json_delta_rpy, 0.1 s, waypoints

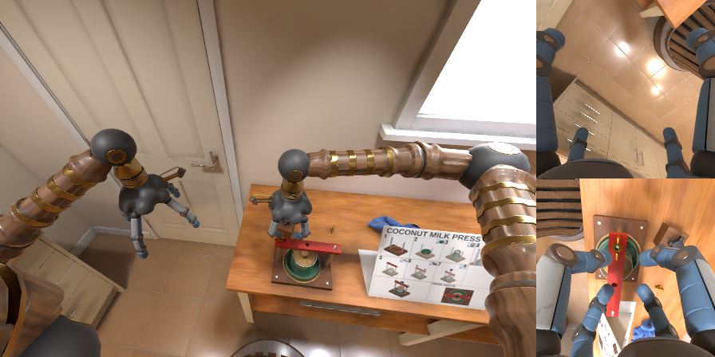R 504 -12 1130, 0 0 -100, 77 -64 1, 58, tips 0 -39 179, 38 0 179, 0 38 179, -39 0 179. L 444 387 1194, 0 0 -100, 0 -100 0, 195, tips 0 110 179, 110 0 179, 0 -110 179, -110 0 179. Base. Camera 117 12 1747, 70 8 -71, 11 -99 0

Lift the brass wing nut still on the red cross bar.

{"right": {"position": {"x": -9.5, "y": 12.9, "z": -11.0}, "rotation": {"roll": 0.2, "pitch": 0.5, "yaw": -4.3}, "thumb": {"thumb_x": 0.0, "thumb_y": 0.5, "thumb_z": -0.5}, "index": {"index_x": -0.6, "index_y": 0.0, "index_z": -0.4}, "middle": {"middle_x": -0.3, "middle_y": 0.4, "middle_z": 0.7}, "ring": {"ring_x": -0.1, "ring_y": 0.5, "ring_z": 0.7}}, "left": {"position": {"x": 0.1, "y": -0.6, "z": 0.2}, "rotation": {"roll": 0.1, "pitch": -0.1, "yaw": 0.0}}, "base": {"forward": 0.1, "left": 0.0, "turn_left": 0.0}}
